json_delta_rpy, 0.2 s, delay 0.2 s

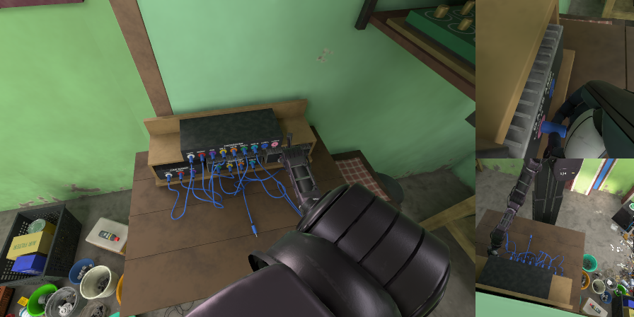R 366 -514 36, 68 2 -73, -51 -70 -50, 0, tips 11 30 89, 16 47 91, 5 37 53, -8 36 47, -19 35 43. Base. Head -41 54. Camera 101 -49 745, 45 -38 -81, -65 -76 0

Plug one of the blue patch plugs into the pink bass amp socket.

{"arm": {"position": {"x": -2.9, "y": 1.3, "z": -1.4}}, "base": {"forward": 0.3, "left": -0.1, "turn_left": 0.0}}
